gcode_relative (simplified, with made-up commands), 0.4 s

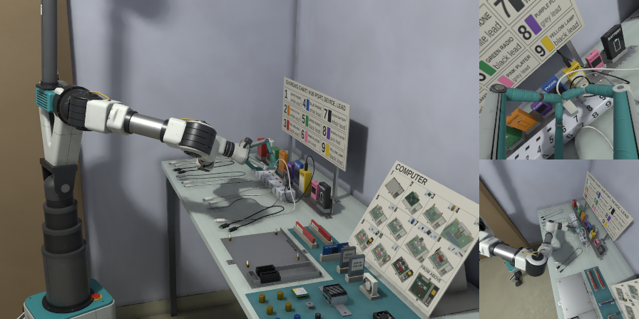R 737 -382 113, 84 -43 -32, -44 -20 -88, 2, tips 0 -1 167, 10 6 168, -8 5 167. Base. Camera -619 -1906 796, 57 76 -31, 80 -60 1

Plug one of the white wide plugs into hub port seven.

G91 G1 X19.8 Y-1.6 Z-15.8 A-0.5 B-1.2 C0.2 S0.0
